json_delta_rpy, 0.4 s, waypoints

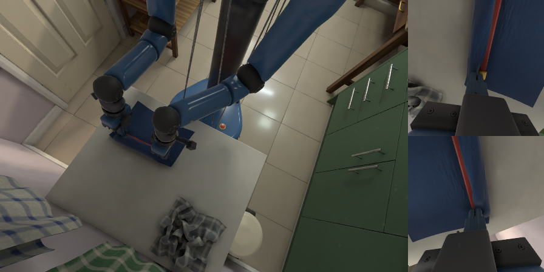R 515 -194 821, 26 0 -96, 96 0 26, 2. L 521 -4 826, 26 0 -97, -97 0 -26, 2. Base. Camera 605 140 1521, -30 -6 -95, -45 89 8

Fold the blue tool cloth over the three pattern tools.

{"right": {"position": {"x": -9.6, "y": -1.0, "z": -6.4}, "rotation": {"roll": 0.0, "pitch": -0.5, "yaw": 0.0}, "grip": 0.00}, "left": {"position": {"x": -11.0, "y": 1.0, "z": -5.4}, "rotation": {"roll": 0.0, "pitch": -0.8, "yaw": 0.0}, "grip": 0.00}, "base": {"forward": 0.0, "left": 0.1, "turn_left": 0.0}}
